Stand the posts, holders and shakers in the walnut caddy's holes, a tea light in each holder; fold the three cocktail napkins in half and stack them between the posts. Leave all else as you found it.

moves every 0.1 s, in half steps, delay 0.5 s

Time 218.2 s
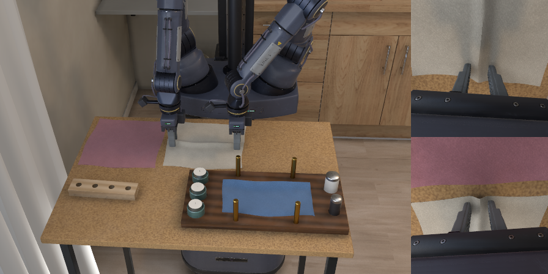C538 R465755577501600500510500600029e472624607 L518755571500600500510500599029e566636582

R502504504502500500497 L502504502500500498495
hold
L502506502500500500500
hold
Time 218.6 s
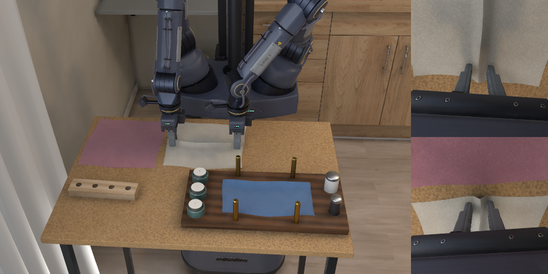C538 R465755577501600500510500599022e472624607 L518755571500600500510500599025e566636582

R500506504500500500497 L502506502500500500496
L502504502
R502504504502500500497
L502506502500500500497
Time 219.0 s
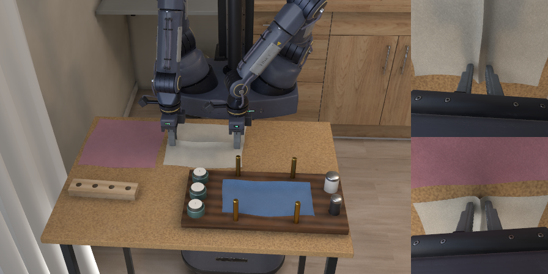C538 R465755577500600500510500599020e472624607 L518755571500600500510500599020e566636582

R500504504502500500497 L502506502500500500495
hold
L502504502
hold
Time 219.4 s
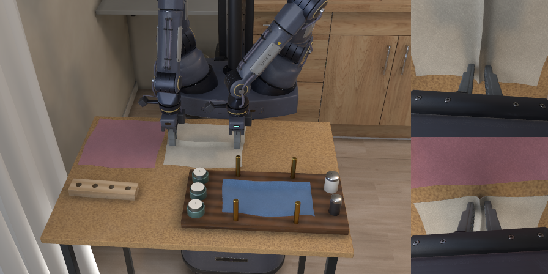C538 R465755577500600500511500599015e472624607 L518755571500600500510500599017e566636582

R500506506500500498497 L502506502500500500497
L502506502500500500505
R502504506
L502504502500500500490
R500504506502500500497 L502504502500500500497
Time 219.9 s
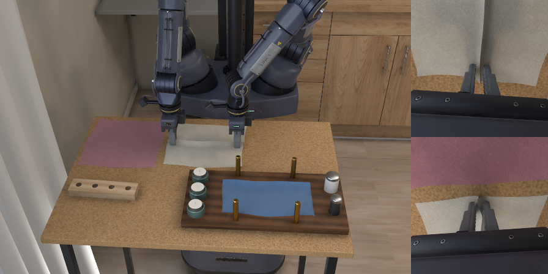C538 R465755577500600500511500599012e473624607 L518755571500600500510500599012e566636582

L502506504500500500505
R500504502500500500505
R500500502 L500500502
hold
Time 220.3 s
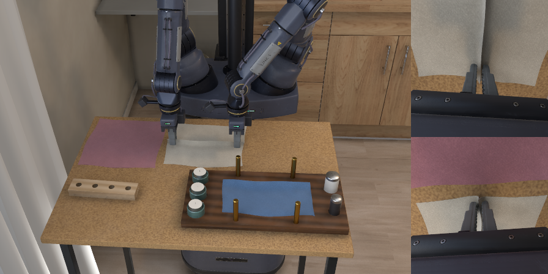C538 R465755577501600500511500599009e472624607 L518755571500600500510500599002e566636582

hold
hold
hold
R500500500500500500497 L500500502500500500497
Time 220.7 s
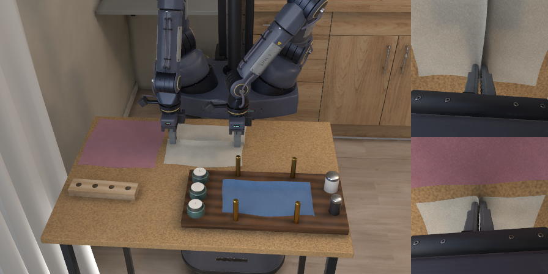C538 R465755577501600500511500599002e472624607 L518755571500600500511500599004e566636582

hold
hold
hold
hold
hold
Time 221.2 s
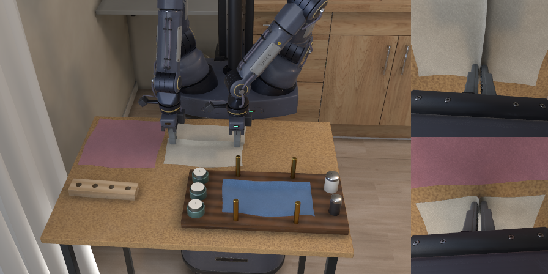C538 R465755577501600500511500599005e472624607 L518755571500600500510500599004e566636582

hold
hold
hold
hold
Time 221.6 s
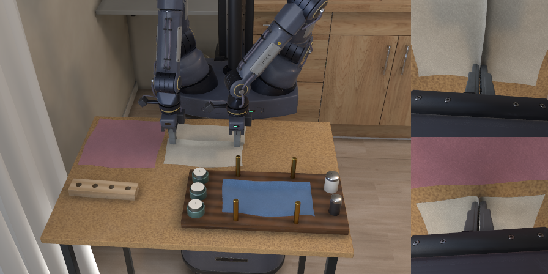C538 R465755577501600500511500599002e472624607 L518755571500600500511500599002e566636582

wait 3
L502502502
hold
hold
R500492502 L502492502
R500482502 L502484504
R500476502 L500478504
R500474502 L500474504
R500472500500498502500 L502472502
R500470500 L502472502
R500466500 L500466502
R500462502 L500462502
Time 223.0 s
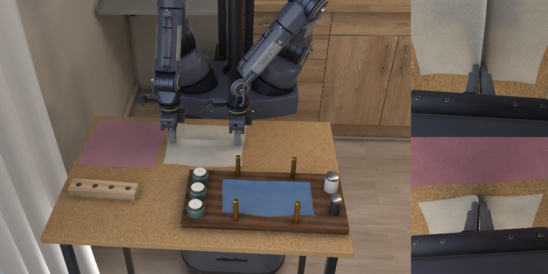C538 R465752577501600500511500599002e472623610 L518753571500600500511500599002e568634583

R500456502 L500456502
R500452502 L500452502
R500450502 L500450502
R500450502 L502450502
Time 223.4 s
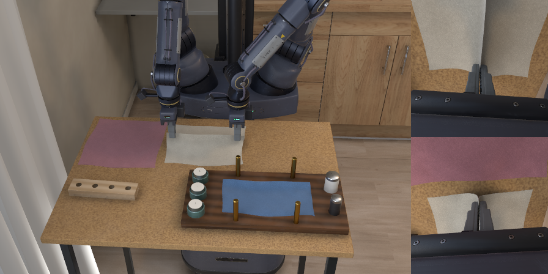C538 R465745576500600500510500600002e472620617 L518746571500600500510500599002e571632586

R500450500 L502450502
R500450500 L502450502
R502450500498500500500 L502450498
R506448496 L506448496498498500500
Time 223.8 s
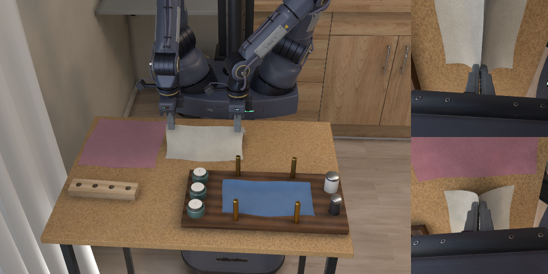C538 R465737577500600500510500600002e470617627 L518737571500600500510500599002e575628592

R514444488498500502500 L514444488
R520436482496500502500 L520438482496500500500
R522432478494500502500 L522434478494500500500
R524432478494500500500 L524432478494500500500
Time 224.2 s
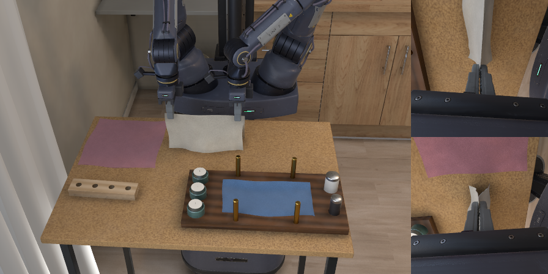C538 R465726576500600500510500600002e465615636 L518726571500600500510500599002e579625597

R526436472494500500500 L526434472494500500500
R530440466494500500500 L530438466494500500500
R536452456496500500500 L536450456494500500500
R542464446494500500500 L540464446494500500500
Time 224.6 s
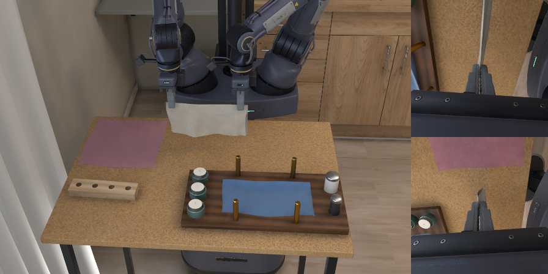C538 R468713573500600497510503600002e461614642 L521714568500600498510502599002e584622605

R546480438494500502500 L544480438494500500500
R546492434492500500500 L546490434492500500500
R546498434492500500500 L546496434492500500500
R544498434 L544498434494500500500
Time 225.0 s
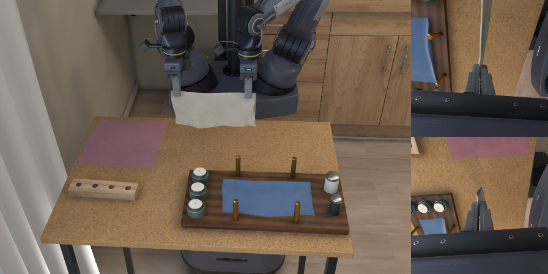C538 R475699565499600493510507599002e464614642 L528699560499600493510507599002e588621610

R544500434494500500500 L544500434494500500500
R542500434492500500500 L544500434492500502500
R544498434492500500500 L546498432492500502500
R544498434494500500500 L544498434494500500500
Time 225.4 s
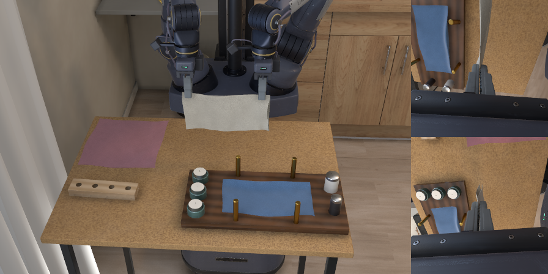C538 R485696550499599489510512599002e477616632 L537696545499599489510511599002e590622608

R542500434494500500500 L542500434494500500500
R542502432492500500500 L542500432494500500500
R534502436492500500500 L534502436494500500500
R526504442494500500500 L524504442494500500500
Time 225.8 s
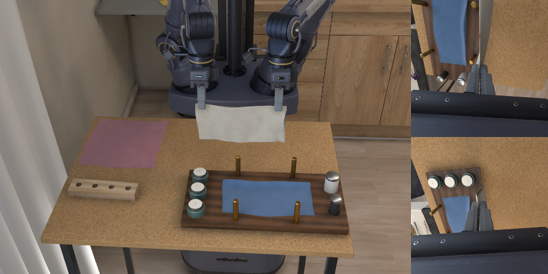C538 R493696537498599485510515598002e487621621 L546697532498599485510515598002e592625604

R516506444494500500500 L516506444494500500500
R510510450 L510508448494500500500
R504512450496498500500 L506510450494498500500
R502512450494498500500 L502512450
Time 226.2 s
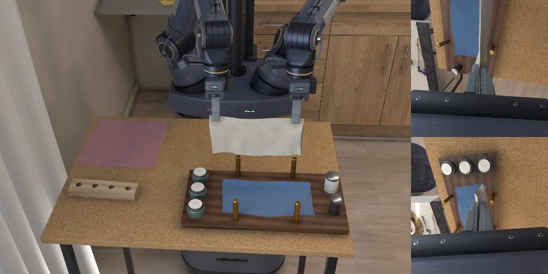C538 R503697521498598481510520598002e494628610 L556697516497598481510519598002e592629597

R500514450 L498512450496500500500
R500516452496500500500 L498516452494500500500
R498520460496500500500 L500520460
R498524468 L500524468496500500500
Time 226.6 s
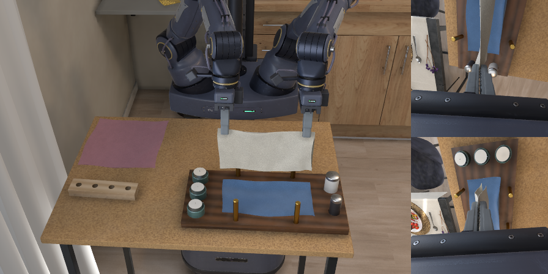C538 R506699509497598478509522597002e497635600 L559699504497597478509523597002e591633589

R498528476496500500500 L498528476
R498530484 L498530484
R498530492 L498530492
R498534496 L498532494
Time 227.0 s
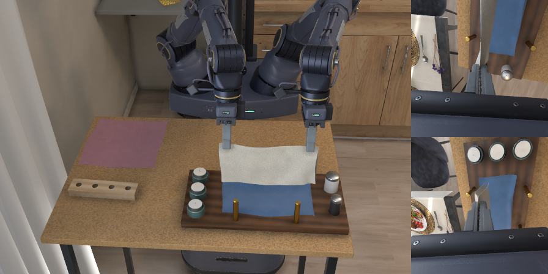C538 R506703498497597476509525596002e497643591 L559703493497597475509525596002e588639581

R498534498 L498534496
R498532496 L496532496
R496528498 L496526498e506516488
R496520500 L498520500
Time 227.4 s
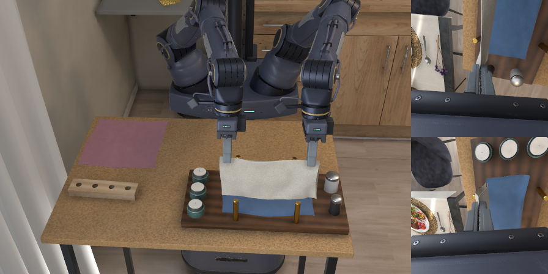C538 R506709494497597474509526596002e497647587 L559709489497597474509526596002e587643577

R498508502 L500510502
R500502502
hold
R498498502
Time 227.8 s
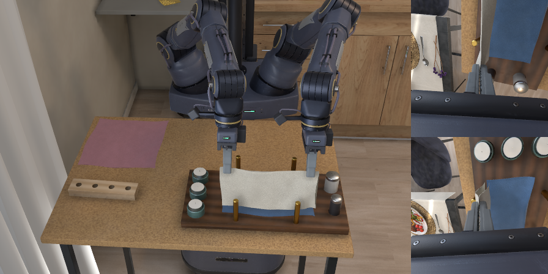C538 R506716493497597474509526596002e498649586 L559716487497597474509526596002e587645575

hold
hold
R496498504 L496496502
Re504506498
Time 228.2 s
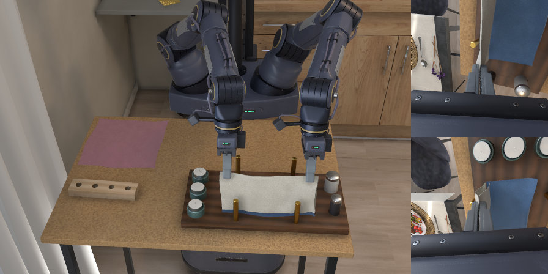C538 R506718493497597474509526596002e498650585 L559718487497597474509526596002e588646575

hold
L498496504
hold
hold
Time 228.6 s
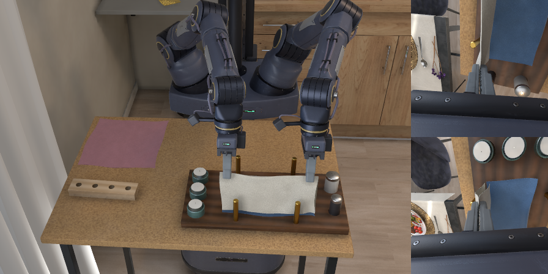C538 R506718493497597474509526596002e498650585 L559718487497597474509526596002e588646575

hold
hold
hold
hold
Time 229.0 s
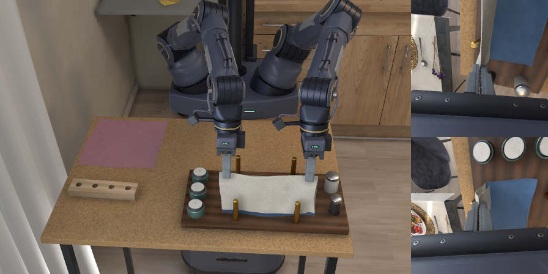C538 R506718493497597474509526596002e498650585 L558718487497597474509526596002e588646575

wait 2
R498498502 L498500502
R498502498500500498500 L498504498
R496510494 L498510494
R496514498 L498512498
R500512504 L498514506
R502510514500502500500 L500512514
R500510518 L500510518
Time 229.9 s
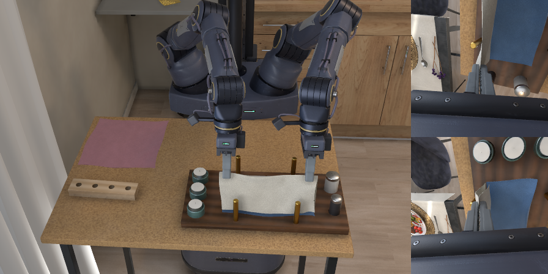C538 R506718493497597474509526596002e498650585 L558718487497597474509526596002e588647574

R500510520 L500510520
R500510520 L500508520
R500510520 L502510520
R500512522 L500512520
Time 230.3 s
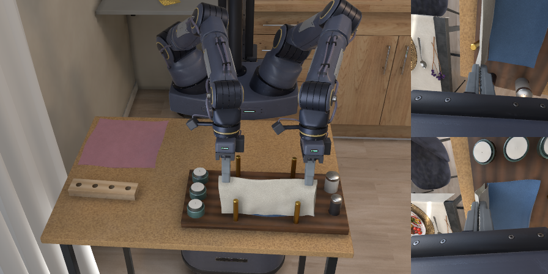C538 R506721492498597474509526596002e498651585 L558721487497597474509526596002e588647574

R500514522 L500514522
R500514524 L500514522
R500514524 L502514524
R500516522 L500516524
